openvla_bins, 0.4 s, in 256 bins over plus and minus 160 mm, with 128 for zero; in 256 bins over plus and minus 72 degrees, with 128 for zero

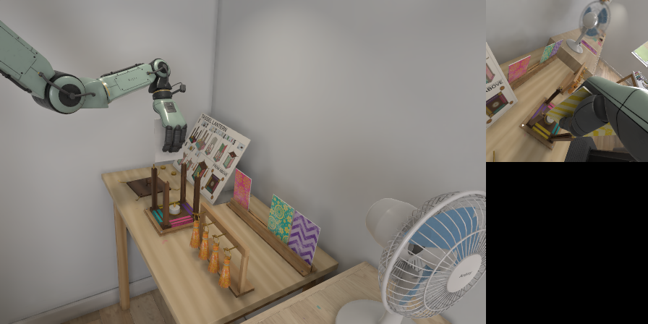R -244 -54 1103, -17 87 47, 59 47 -66, 0, tips 20 45 148, 27 64 150, 5 63 150, -16 60 146. Base. Camera 660, 10 -92 -39

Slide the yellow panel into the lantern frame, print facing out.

129 141 132 129 126 128 1 128 128 128 128 128 128 128 128 128 128 128 128 128 128 128
